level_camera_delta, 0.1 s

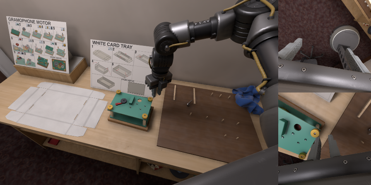R 85 496 436, 0 100 1, 89 0 45, 20. L -510 337 23, 0 100 0, 96 0 29, 110. Base. Head -17 48. Camera 648, 0 75 67, 100 0 0

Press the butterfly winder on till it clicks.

R548506507499535500500 L499500500 B500500500
